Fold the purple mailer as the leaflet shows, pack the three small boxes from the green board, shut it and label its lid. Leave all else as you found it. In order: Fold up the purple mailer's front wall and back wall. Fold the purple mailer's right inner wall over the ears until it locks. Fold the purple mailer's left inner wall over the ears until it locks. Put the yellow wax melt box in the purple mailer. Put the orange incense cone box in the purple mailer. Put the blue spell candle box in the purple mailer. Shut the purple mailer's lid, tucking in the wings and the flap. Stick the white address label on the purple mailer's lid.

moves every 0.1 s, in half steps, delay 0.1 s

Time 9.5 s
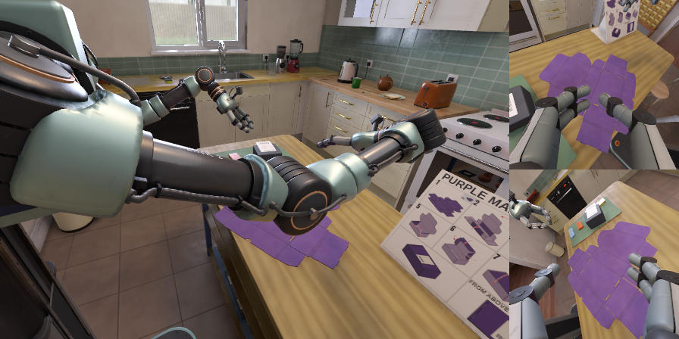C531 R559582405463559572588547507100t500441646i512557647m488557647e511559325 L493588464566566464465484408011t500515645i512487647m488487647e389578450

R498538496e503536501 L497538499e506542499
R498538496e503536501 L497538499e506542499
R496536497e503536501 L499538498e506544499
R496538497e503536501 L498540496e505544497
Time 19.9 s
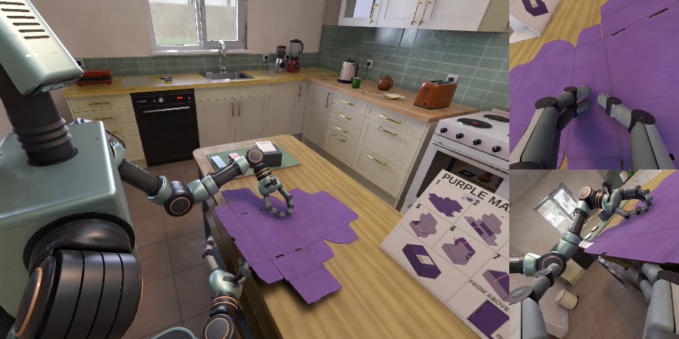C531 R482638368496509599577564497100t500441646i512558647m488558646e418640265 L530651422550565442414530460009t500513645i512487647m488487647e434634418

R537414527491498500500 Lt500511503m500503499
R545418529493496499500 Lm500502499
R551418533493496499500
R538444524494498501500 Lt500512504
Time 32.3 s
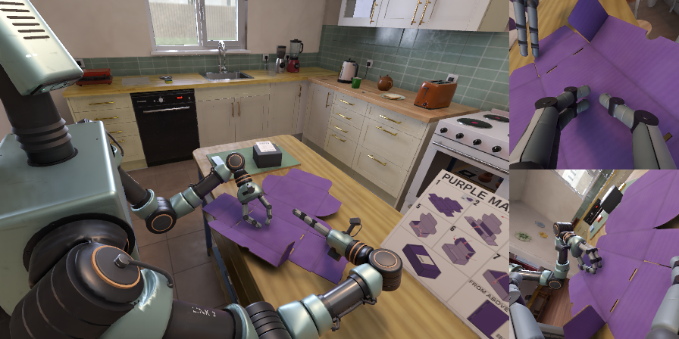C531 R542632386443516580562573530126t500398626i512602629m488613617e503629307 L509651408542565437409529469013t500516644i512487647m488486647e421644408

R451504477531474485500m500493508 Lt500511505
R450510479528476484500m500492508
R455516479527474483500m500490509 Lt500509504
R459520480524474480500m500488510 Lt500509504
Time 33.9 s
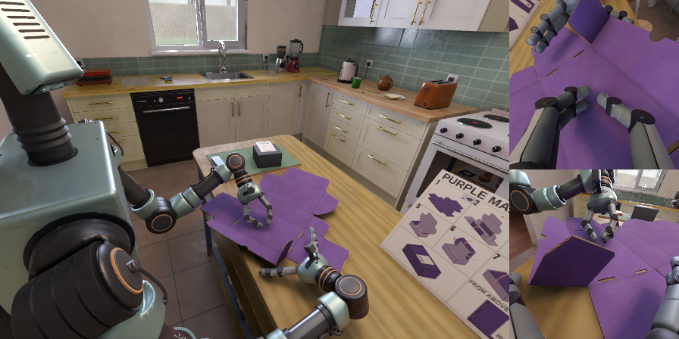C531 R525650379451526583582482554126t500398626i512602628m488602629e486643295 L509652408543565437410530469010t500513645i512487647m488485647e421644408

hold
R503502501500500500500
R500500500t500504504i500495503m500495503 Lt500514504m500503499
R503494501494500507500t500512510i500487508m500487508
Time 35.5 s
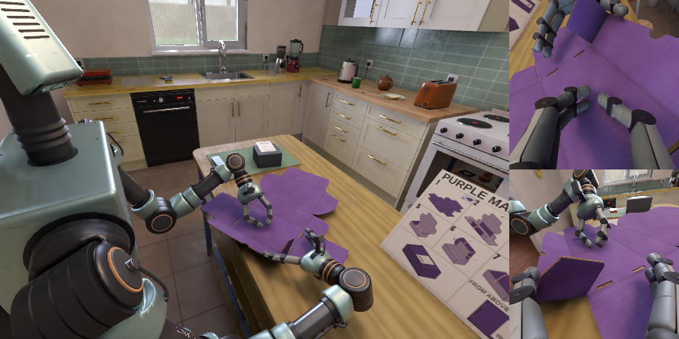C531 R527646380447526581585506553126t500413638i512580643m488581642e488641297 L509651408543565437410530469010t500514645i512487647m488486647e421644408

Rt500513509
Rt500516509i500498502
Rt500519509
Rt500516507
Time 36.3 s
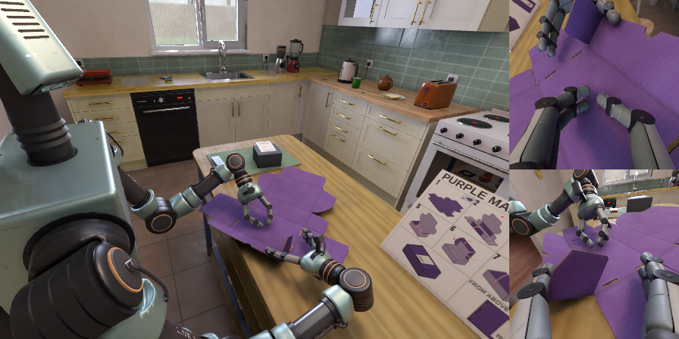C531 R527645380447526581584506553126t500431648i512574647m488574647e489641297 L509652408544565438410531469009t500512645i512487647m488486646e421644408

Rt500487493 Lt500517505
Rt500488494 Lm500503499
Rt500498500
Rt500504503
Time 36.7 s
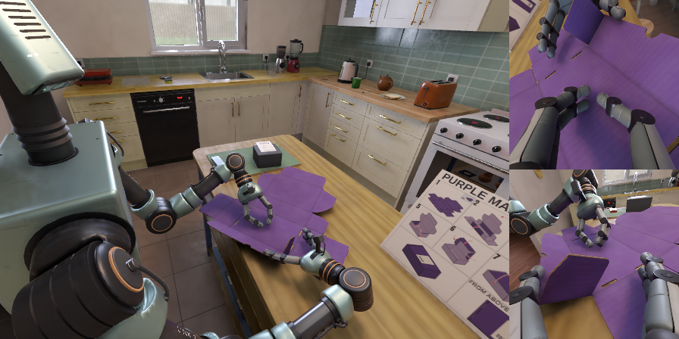C531 R527646381447526581585506553126t500418641i512574647m488574647e488641297 L509652408544565438410531469009t500512645i512487647m488486646e421644408

Rt500506504 Lt500518505
R503498496
R505498496t500502501
R506496493498500501500
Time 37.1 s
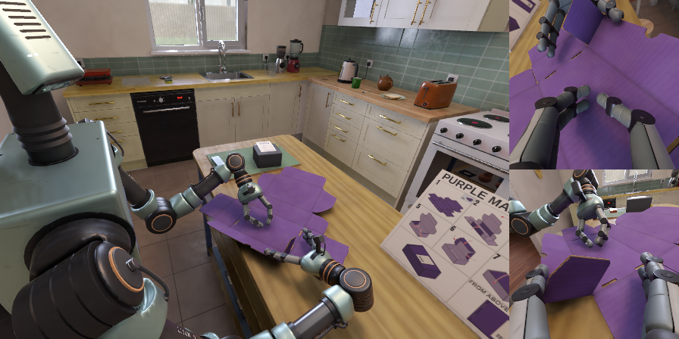C531 R528646380447526581585506553126t500424645i512574647m488574647e488641297 L509652408544565437410531469009t500512644i512487647m488486646e421644408

R504496494 Lt500519505
hold
R500498500501500502500 Lm500503500
hold
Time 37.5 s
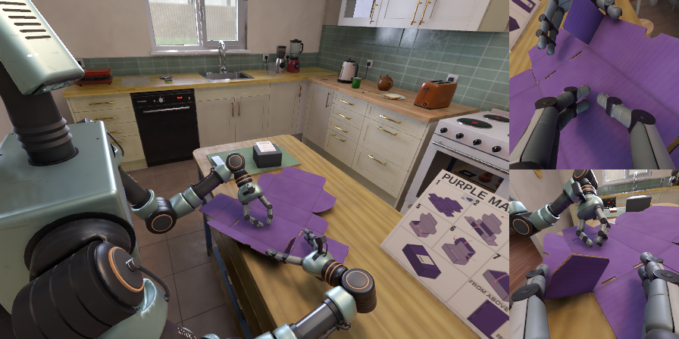C531 R528645379447526581585507553126t500424645i512574647m488574647e489641296 L509652408544565438410531469009t500513644i512487647m488486646e421644408

hold
R517476479t500505500i500495500m500495500 Lt500519505
R531454459498502501500t500512500i500488500m500488500
R541448465493506503500t500512500i500489500
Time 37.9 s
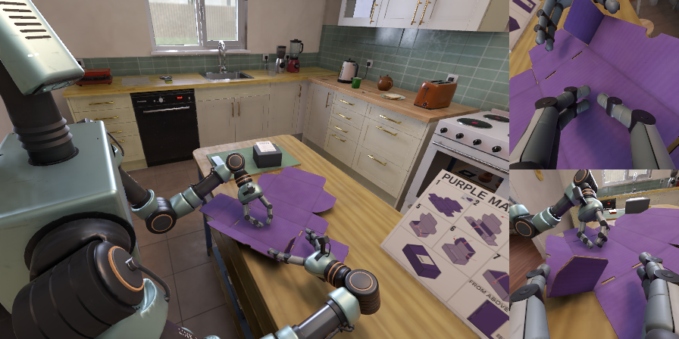C531 R530642376447526581585507553126t500428646i512570647m488570647e490640295 L509652408544565437410531469009t500513644i512487647m488487646e421644408

R542458491486512507500t500510500i500490499m500490499
R549472528476522514500t500501501i500499500m500499500
R553486561467532518500t500513503i500490502m500490502 Lm500502500
R554494581461536521500t500500499i500498500m500498500
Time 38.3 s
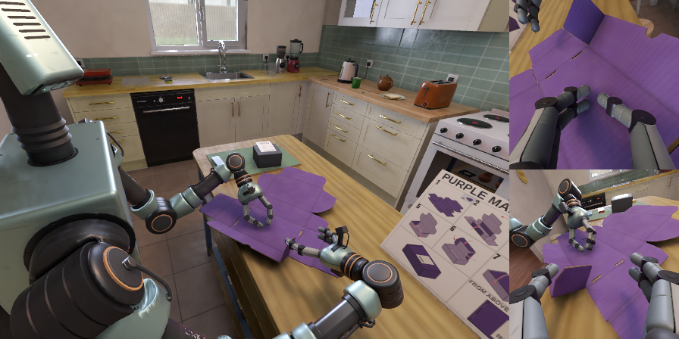C531 R540635377455533583589520541105t500438646i512560647m488560647e497636293 L509652408544565438410531469009t500513645i512487647m488487646e421644408

R555496587459538522500t500500498
R556496589459540522500t500501499i500499499m500498499 Lm500501500
R551502584460538519500t500519500i500486500m500485500
R533520560471528514500t500499500i500501500m500502500
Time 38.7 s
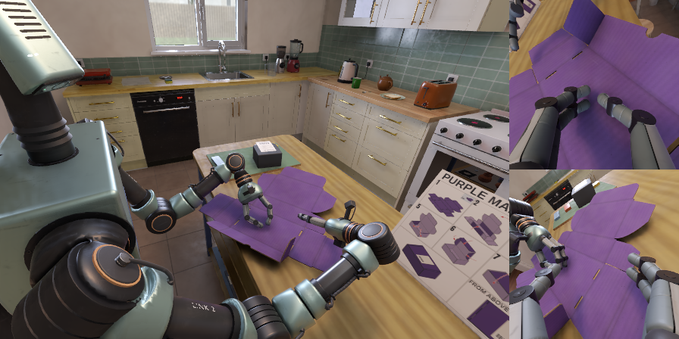C531 R552634395471551581591541507095t500443646i512555647m488555647e502629310 L509651408544565437410531469009t500513645i512487647m488487646e421644408

R513540532482516509500t500494499
R498548510493508503500i500508499m500509499 L496522500
R492542502 L496518500
R485530496 L496516500m500500501
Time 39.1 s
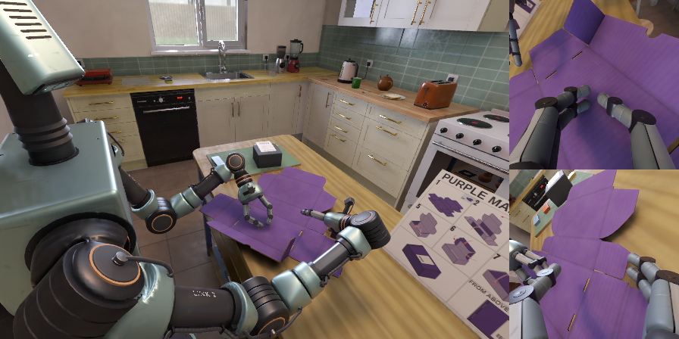C531 R555642401476559577588547492099t500442646i512557647m488557647e502626319 L510651408544565437410530469010t500514645i512487647m488487646e421644408

R481512493 L496514497
R479504483500502500500 L496514495t500518504m500499500
R484502470 L497516495
R486502458498502501500 L500516491t500516504
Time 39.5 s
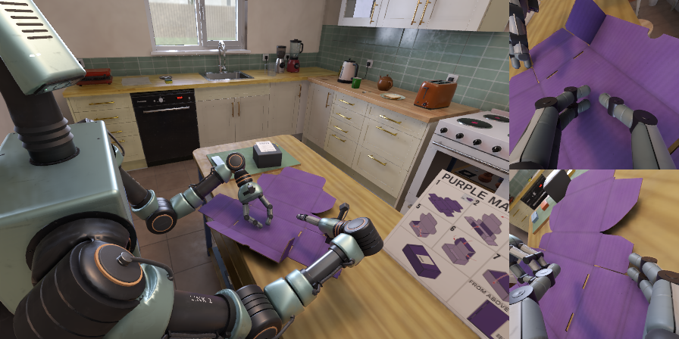C531 R551645399477559578588546492099t500441645i512558647m488557647e498630317 L509651408543565437410530469012t500516645i512487647m488487647e421644407

R490502452498504501500 L501516488t500514504m500499500
R490502452501504502500 L501518488t500513504
R488502451501504502500 L502518490501500502500t500511504
R485502450 L505518491498500501500t500510503
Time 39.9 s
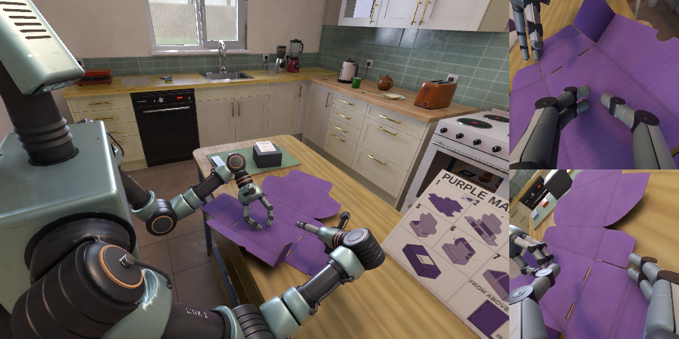C531 R549645389479559578588546489100t500441645i512558647m488558647e495635309 L510651406543565437410529469015t500518646i512487647m488486647e422644405

R484502452499504503500 L505518491497502499500t500509503
R482504453499504503500 L505520491495502498500t500508503
R479504452499504503500 L504520489495502498500t500507503
R479504452499504503500m500497501 L504520489495500498500t500506503
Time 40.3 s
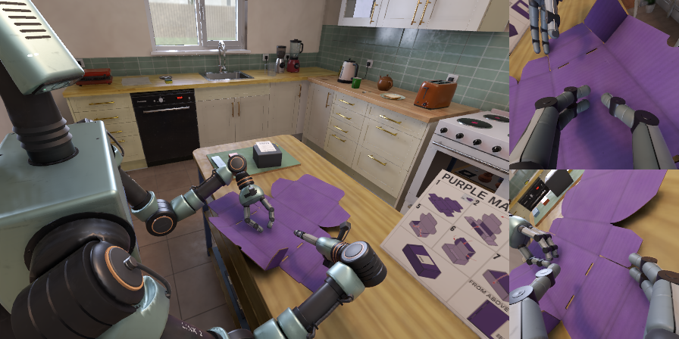C531 R546645379482559579588545487101t500441645i512558647m488561646e493638299 L510651404543562434409529469015t500519646i512487647m488486647e422644405

R479502457499504503500m500496501 L505518491495500498500t500505503
R493494470m500494501 L504518494t500505502
R507484486 Lt500505502
R515464495m500493501
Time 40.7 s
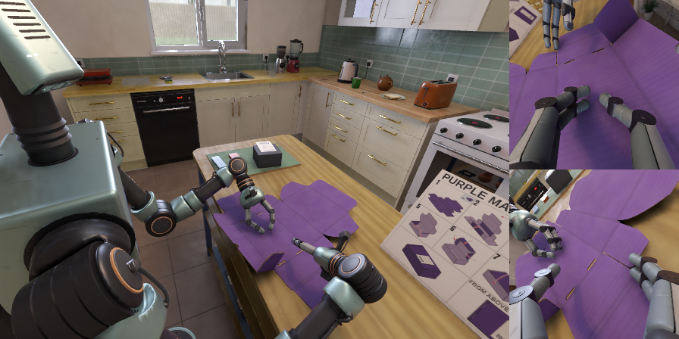C531 R544644372483559579588545484100t500441645i512558647m488560646e490640288 L511651402543558431410529468012t500516646i512487647m488486647e422644405

R513452498m500498500 L499516503503500501500t500506502
R506464499m500501500
R503484501m500502500 Lt500506502
Rm500502500
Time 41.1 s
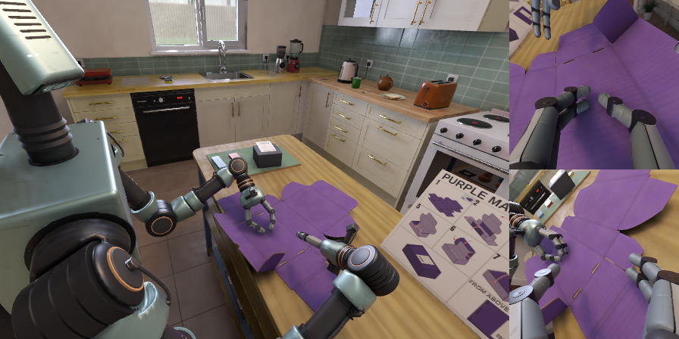C531 R546637371483559579587546484099t500441645i512558647m488556647e495637288 L511651402543559431410529469011t500515645i512487647m488486647e422644404

L499514503
Lt500506502
hold
R521498508502508513500 L499510503501498502500t500510502i500495500m500495500
R560496523503522534500 L497504504502496504500t500511502
R589494533504532549500 L497498504500496504500t500512502
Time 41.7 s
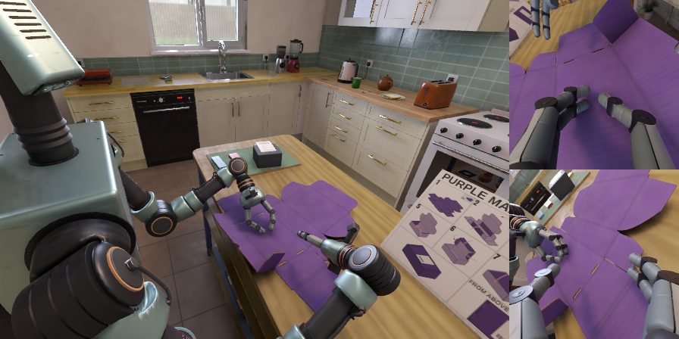C531 R548636372483558579585549483100t500441645i512558647m488557647e496636289 L511651402543559431410529468012t500515645i512486647m488485647e422644404

R597492536503536552500 L496492502500496504500m500499500
R597490536503536552500 L495488503500494504500
R591490534503536552500 L496484500
R573492527503530543500 L496486500499496503500t500496499
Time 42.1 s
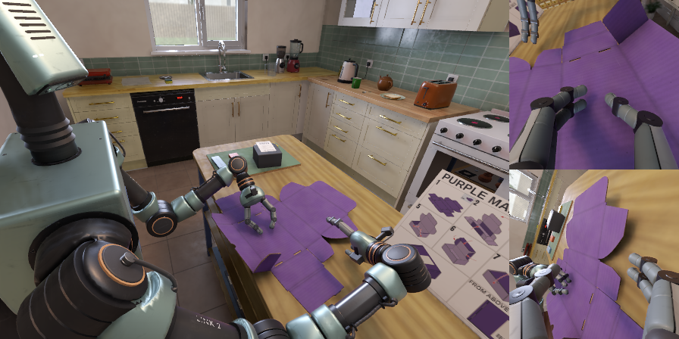C531 R568635379482550585556576467100t500441645i512558647m488557647e507626299 L511650402543560433410526465027t500525647i512482647m488482647e422644404

R537494513501516521500 Lt500493499
L498496501t500494499
R497498499
Lt500498499
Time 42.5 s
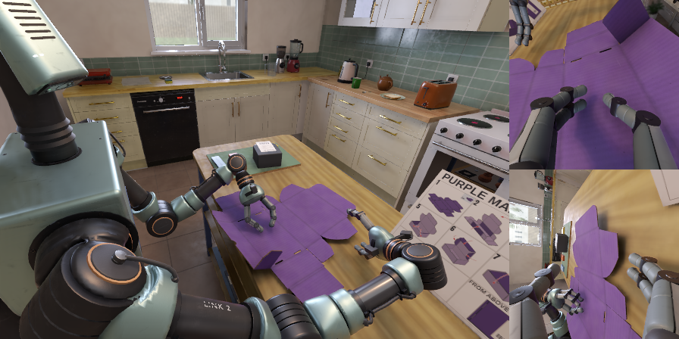C531 R578634383483545588535586463100t500441645i512558647m488557647e513618304 L511649402544560433410524463022t500521646i512482647m488482647e422644404

hold
R498498501
R496498500
R496496500
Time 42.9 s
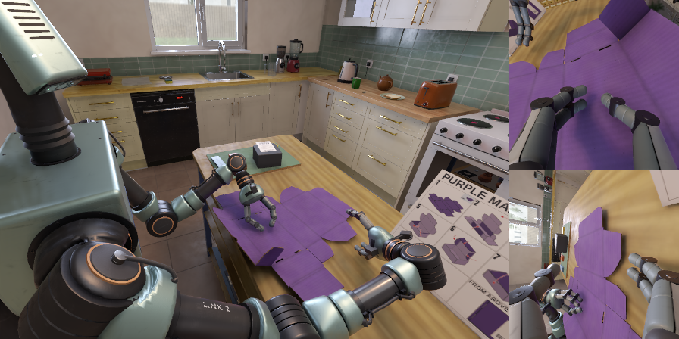C531 R578634383484545588535586462100t500441645i512558647m488557647e513619304 L511648402544560433410524463020t500519645i512482647m488482647e422644404

hold
hold
hold
L498500501 B500496503
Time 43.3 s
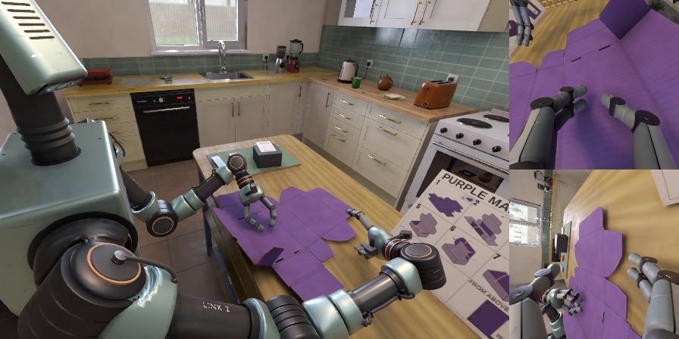C531 R577634383484545588535586462100t500441645i512558647m488557647e513619304 L511648402544560433410524463020t500519645i512482647m488482647e422644404

B499485514
B499473526
B499468530
B500476522
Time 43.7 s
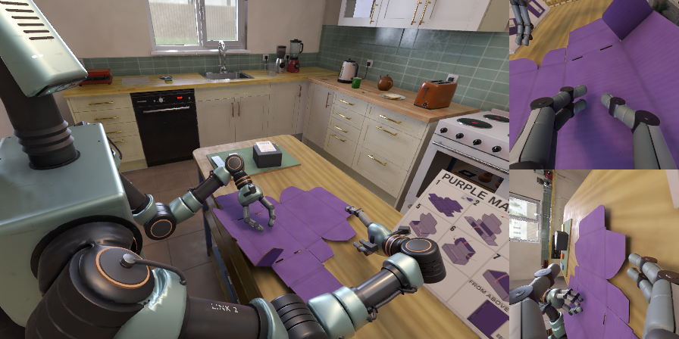C531 R578634386480545587537585464100t500441645i512558647m488557647e516619303 L510649402547560435412524459020t500519645i512482647m488482647e422644400

L499498498
hold
hold
hold
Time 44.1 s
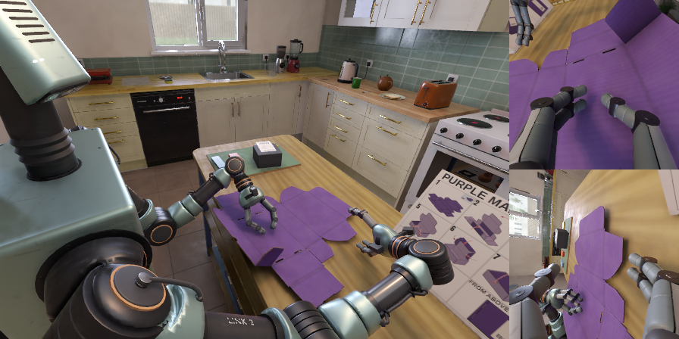C531 R579634386477545586538586465100t500441645i512558647m488557647e521619302 L511649401549560437413524457020t500519645i512482647m488482647e422644395

hold
hold
hold
hold
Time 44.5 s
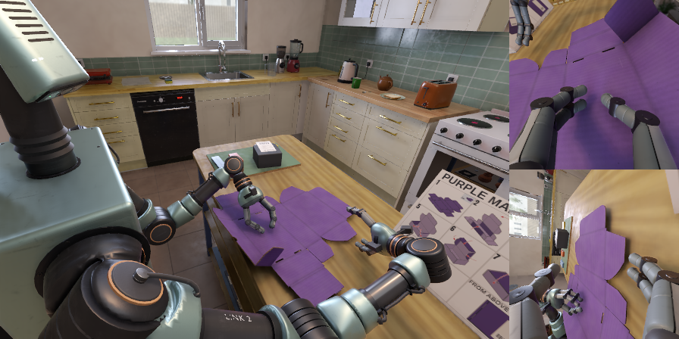C531 R579634386477545586538586465100t500441645i512558647m488557647e520619303 L511649400549560437413524457020t500519645i512482647m488482647e422644396

hold
R503506507498504505500 L494508496497502499500
R512516512496508511500 L491518491496504497500
R509520520498508510500 L490524494496504497500
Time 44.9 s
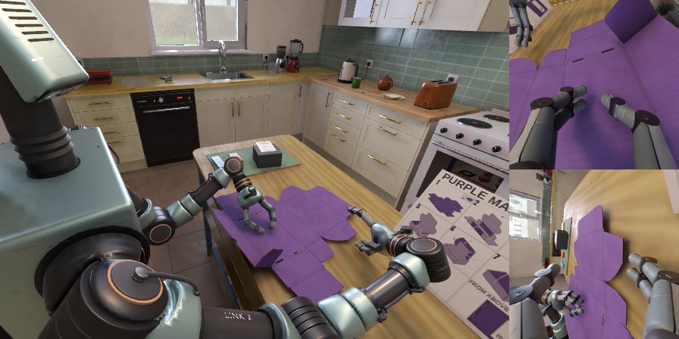C531 R580635387478545586535586464100t500441645i512558647m488557647e521618303 L511650400548559435413524457020t500519645i512482647m488482647e422644395

R502522528498506505500 L495524498496502497500
R489518536 L496522500
R480512541499500498500 L496528502t500503501
R474508539506496493500 L498532501t500504502m500502500
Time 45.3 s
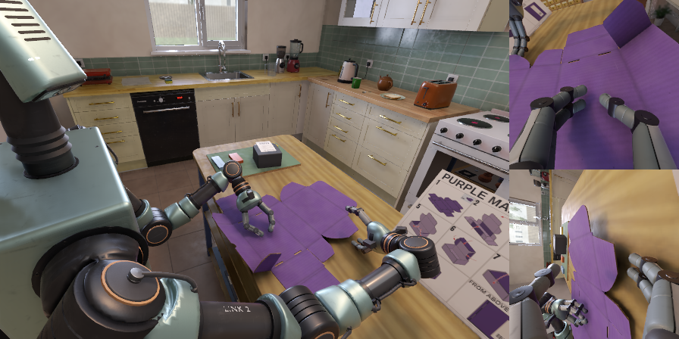C531 R579639393479545587531587462100t500441645i512558647m488557647e521616308 L510652399549556433413526458018t500516644i512482647m488480647e420645395

R470504530510490484500 L498534501
R470502512519482471500 L498534501t500507503m500504500
R471502494527474458500 Lm500506500
R472502482530470452500 Lt500510504
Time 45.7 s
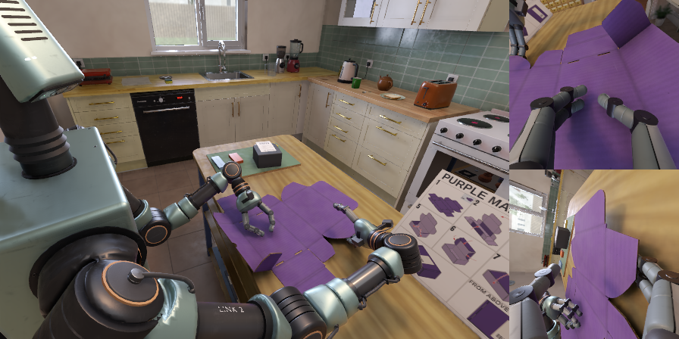C531 R573640397477540589547584474100t500441645i512558646m488557647e517620309 L510652399550555433414527458017t500514643i512482647m488478647e419645396

R473500480531468450500 Lm500507500
R471500481533468449500 Lt500511504m500508499
R471502481534468451500 Lt500512505
R466504481535464452500 Lt500513505m500508499
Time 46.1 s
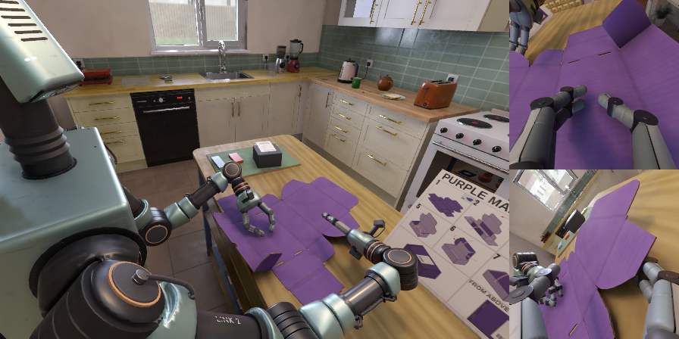C531 R567640393469529591577563506100t500441645i512558646m488557647e514625305 L510652399550555433414527458017t500515644i512482647m488479647e419645396

R465502481534460455500 Lt500514505m500509499
R463504482536458459500 Lt500515505m500509498
R458504482534456464500 Lm500509498
R440502477529452473500i500499501 Lt500516504m500510497
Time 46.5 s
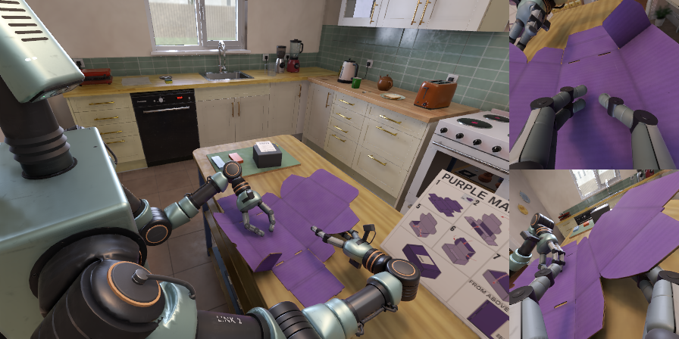C531 R559641389452518586585531542100t500441645i512559646m488558647e515624304 L510652399550555433413527458017t500515644i512482647m488480648e420645396

R425500469522450481500i500498501 Lt500517504
R422506457510462493500 L495536498m500510497
R428510450502478499500i500494501 Lt500517505m500510497
R437508450497492504500i500492501 Lt500518505m500510497
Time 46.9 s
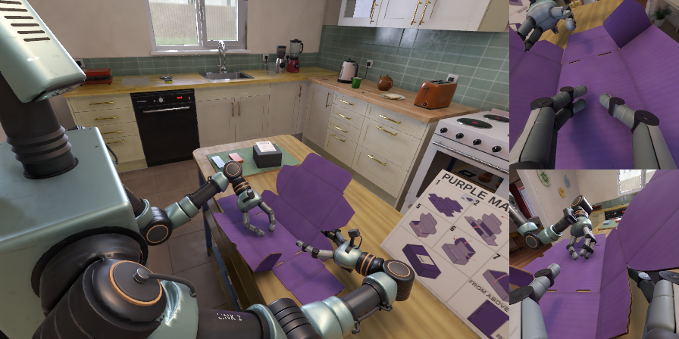C531 R543642381430514570572516568103t500441645i512564646m488558647e515624306 L511652400550555433413527458018t500516644i512482647m488481647e420645396

R454500460497500504500i500490502
R491502477491504509500i500489502 Lt500518505
R529506491484508517500i500488502
R548500484474518530500i500489501 Lt500517504m500505498
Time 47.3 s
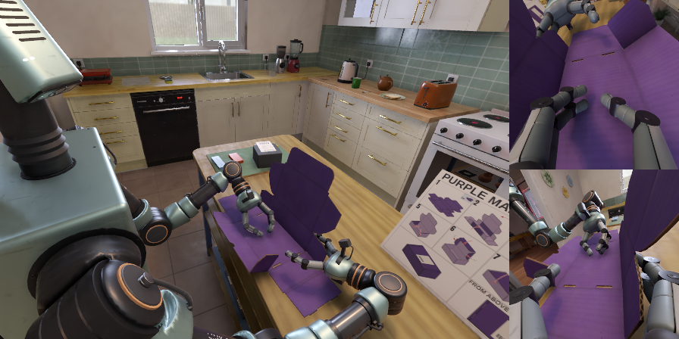C531 R537642373430514570571521567102t500441645i512561646m488559646e507634297 L510652399549555433413526458018t500518645i512482647m488485646e420645396

R548492471467526538500i500490501 Lt500516504
R532492474475520527500 Lm500503499
L496538502t500515504m500502499
Lm500501499
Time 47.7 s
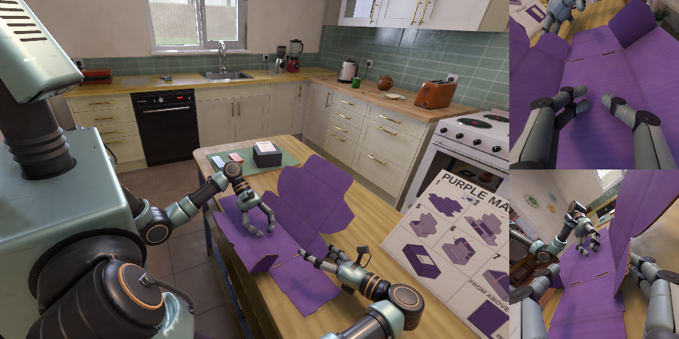C531 R545641369437514576572546552099t500441645i512555647m488558647e510632292 L510652399549555432413526458018t500519645i512482647m488486646e420645396

Ri500496500 Lt500515504
R499498503497502504500i500497500 Lt500514504m500499500
R487486502483514515500i500498500
R474474501468526526500 Lt500514504m500498501
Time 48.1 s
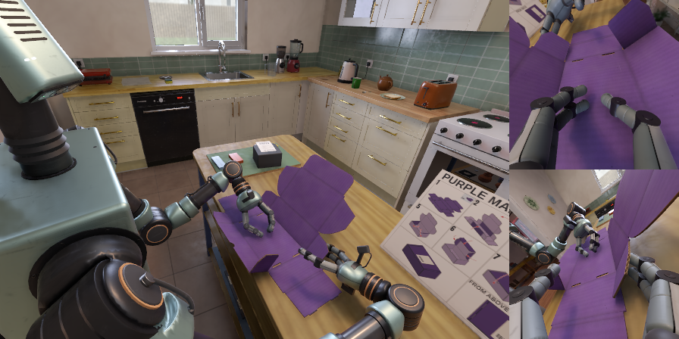C531 R544641369438514577572549549099t500441645i512555647m488558647e510632291 L510652399549555432413525458018t500519645i512482647m488486645e420645396

R464462513460534532500i500498500
R463458529456536532500i500498500 Lt500513504m500497501
R465464548457530525500 Lm500497502
R470474563461524516500i500498501 Lm500496502
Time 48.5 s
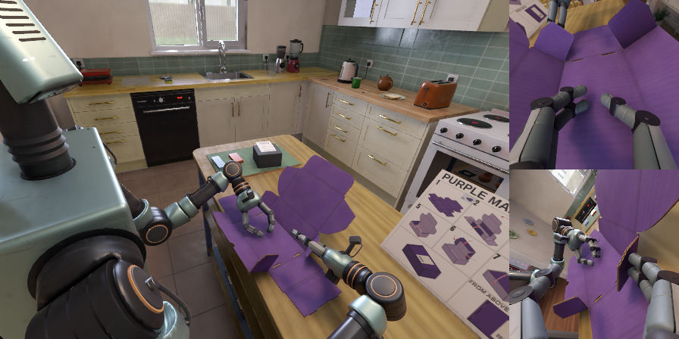C531 R537633372453527584567573514100t500441645i512557646m488558647e502638282 L510652399549555432413525458017t500518645i512482647m488485645e420645396

R474484572469518508500 Lm500496502
R479498568476510500500 Lm500495502
R487504546484504499500
Lm500494503
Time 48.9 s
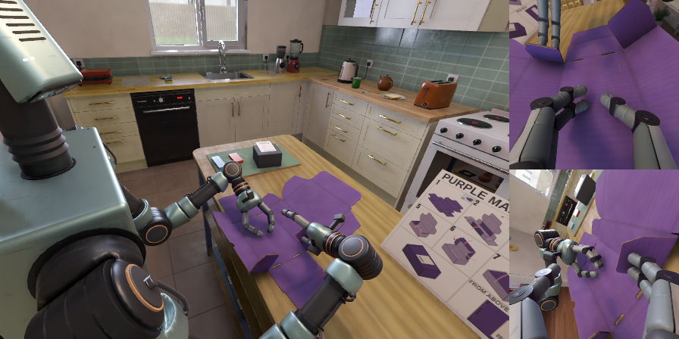C531 R532631385461543582564576491099t500441645i512557647m488558647e497641295 L510652399549555433413526458017t500518645i512482647m488485645e420645396

Ri500499500 Lt500513504
Lm500493503
R504504503i500501500
hold
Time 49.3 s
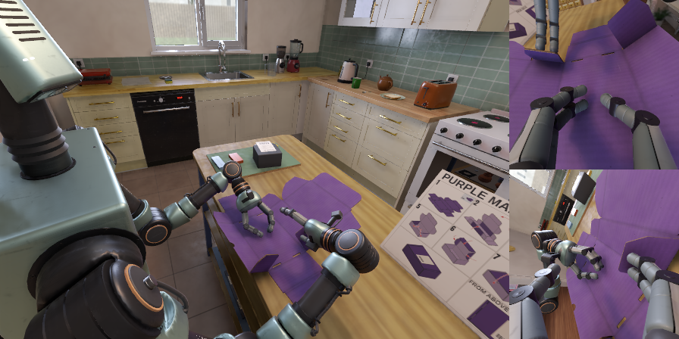C531 R532631386461544581564576489099t500441645i512555647m488558647e497640299 L510652399549555433413526458017t500518645i512482647m488484646e420645396

Ri500502500 Lm500492503
R505506506
R508508507i500502499
Ri500502499 Lm500492503
